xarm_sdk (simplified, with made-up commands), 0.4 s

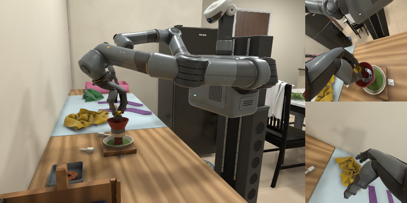R 445 -424 1040, 0 0 -100, 87 -50 -1, 96, tips 17 -13 122, 29 107 123, 6 107 125, -13 41 66. L 498 -120 968, -1 -1 -100, 92 40 -1, 20, tips 18 -28 123, 25 -66 125, 6 -64 124, -14 -43 56. Base. Camera 805 707 1204, -48 -85 -22, -87 49 1
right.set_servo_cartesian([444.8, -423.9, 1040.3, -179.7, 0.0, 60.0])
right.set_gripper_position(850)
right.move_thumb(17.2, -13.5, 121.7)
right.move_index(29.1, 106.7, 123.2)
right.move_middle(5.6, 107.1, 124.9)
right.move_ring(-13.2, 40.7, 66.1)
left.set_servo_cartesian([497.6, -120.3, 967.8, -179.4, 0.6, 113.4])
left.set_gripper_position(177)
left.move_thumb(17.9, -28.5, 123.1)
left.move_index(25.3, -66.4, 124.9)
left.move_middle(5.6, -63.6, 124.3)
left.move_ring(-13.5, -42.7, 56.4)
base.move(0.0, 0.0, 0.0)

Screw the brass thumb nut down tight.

right.set_servo_cartesian([445.5, -423.6, 1040.1, -179.6, -0.1, 60.0])
right.set_gripper_position(848)
right.move_thumb(17.3, -13.9, 121.8)
right.move_index(29.2, 106.8, 123.6)
right.move_middle(5.6, 107.2, 124.9)
right.move_ring(-13.4, 40.8, 65.7)
left.set_servo_cartesian([500.8, -120.4, 969.0, -179.3, 0.4, 135.0])
left.set_gripper_position(226)
left.move_thumb(18.1, -25.4, 123.3)
left.move_index(25.5, -69.6, 125.1)
left.move_middle(5.6, -66.8, 124.8)
left.move_ring(-13.4, -42.0, 57.0)
